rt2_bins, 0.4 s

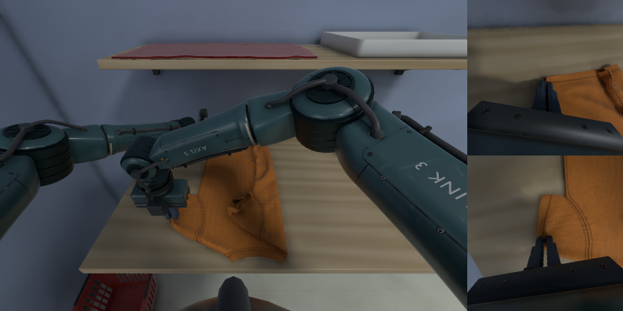R 393 159 795, 11 0 -99, 0 -100 0, 8. L 696 65 798, 64 -30 -71, -42 -91 0, 2. Base. Head 0 38. Camera 114 0 1206, 79 0 -61, 0 -100 0

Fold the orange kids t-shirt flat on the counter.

0 129 126 128 128 127 128 243 128 128 128 128 128 128 248 128 128 128 128 128
